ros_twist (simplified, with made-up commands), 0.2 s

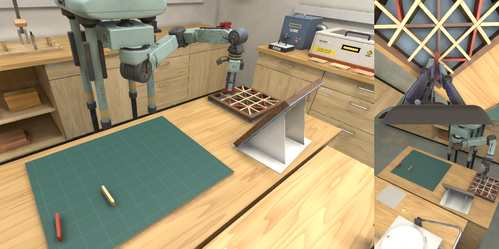R 446 405 85, 0 0 -100, 71 -70 0, 7. Base. Camera 1146 -441 548, -65 53 -55, 61 79 4

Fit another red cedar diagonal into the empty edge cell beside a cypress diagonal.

twist: {linear: {x: -0.066, y: 0.220, z: -0.013}, angular: {x: 0.00, y: 0.04, z: 0.07}}
gripper: {position: 0.000}
cmd_vel: {linear: {x: 0.000, y: 0.000}, angular: {z: 0.00}}
